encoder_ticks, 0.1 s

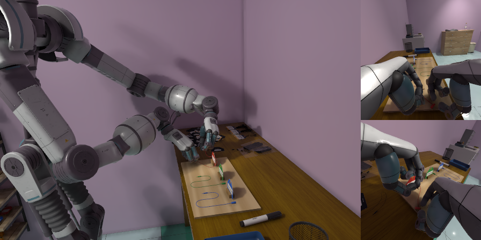R joints 31 5 -61 92 -18 -98 117, 571 121 18, 26 20 -95, 57 -82 -2, 3, tips 24 41 133, 26 75 135, 9 54 93. L joints 49 36 -56 72 110 -65 -50, 623 115 64, -39 -34 -86, -40 90 -17, 0, tips 24 -50 132, 28 -65 136, 9 -55 81. Torso joints 564. Base. Camera 622 -949 535, -8 96 -28, 99 6 -8
2397,2105,1359,3092,1842,931,3379,3,24,41,133,26,75,135,9,54,93,2604,2459,1409,2862,3300,1304,1475,0,24,-50,132,28,-65,136,9,-55,81,564,0,0,2048

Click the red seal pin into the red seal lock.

2400,2111,1354,3091,1848,945,3364,3,24,40,133,26,75,135,9,54,93,2604,2459,1409,2862,3299,1304,1475,0,24,-52,132,29,-60,133,9,-55,81,564,0,0,2048
